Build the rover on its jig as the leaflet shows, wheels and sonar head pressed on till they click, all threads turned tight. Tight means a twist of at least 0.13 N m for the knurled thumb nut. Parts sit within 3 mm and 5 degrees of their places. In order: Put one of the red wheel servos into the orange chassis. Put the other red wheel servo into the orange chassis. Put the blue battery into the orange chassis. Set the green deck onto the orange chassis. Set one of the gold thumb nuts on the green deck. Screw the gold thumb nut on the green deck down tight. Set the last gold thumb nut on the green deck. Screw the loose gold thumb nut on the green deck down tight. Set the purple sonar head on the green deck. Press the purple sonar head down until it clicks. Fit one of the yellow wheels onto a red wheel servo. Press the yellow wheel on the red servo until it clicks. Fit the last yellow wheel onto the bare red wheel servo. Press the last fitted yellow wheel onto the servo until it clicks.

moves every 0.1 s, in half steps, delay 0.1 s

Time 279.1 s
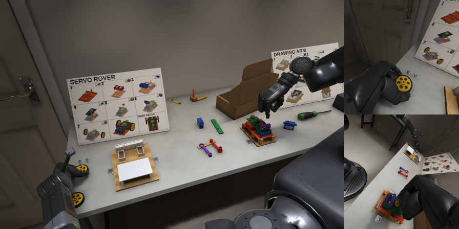C534 R593626435500600500404500473000t521544580i517549625m506544575r490540566l478538559e684583409 L402659399532573560588500453033t516486624i514420625m507456565r490459558l478460552e450609294

R501440498 L500420500t501473495m500499498r500499499l500499499
R501468498 L501408498
R501490498 L501412498
L503432500r499499499
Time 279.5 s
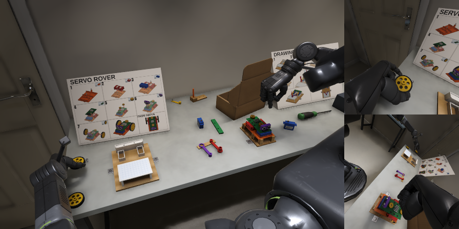C534 R593617435500600500404500473000t521544580i517549625m506544575r490540566l478538559e683581409 L401643399532573560588500453034t515486624i514420625m507455562r490458557l478459551e449602292

L501460498
L501480498
hold
hold
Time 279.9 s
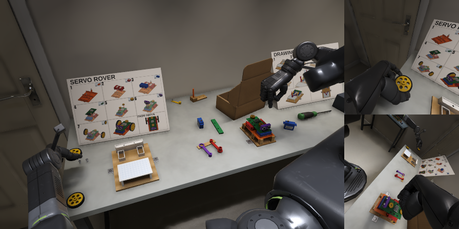C534 R593617435500600500404500473000t521544580i517549625m506544575r490540566l478538559e683581409 L401636399532573560588500453034t515487624i514420625m507455562r490458556l478459551e449601292

hold
hold
hold
R504500501
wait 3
